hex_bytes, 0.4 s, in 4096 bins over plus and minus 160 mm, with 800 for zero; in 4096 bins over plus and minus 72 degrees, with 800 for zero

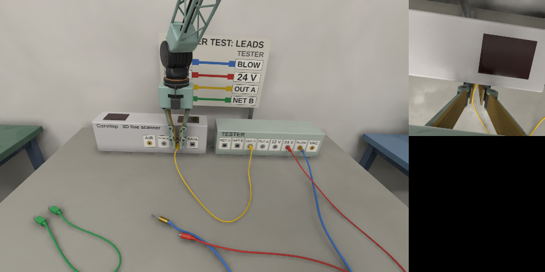R -86 437 716, 1 100 -1, 100 -1 3, 12. Camera 507, 3 49 87, 100 -5 0

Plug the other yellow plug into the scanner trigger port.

83B807800800800801FFF
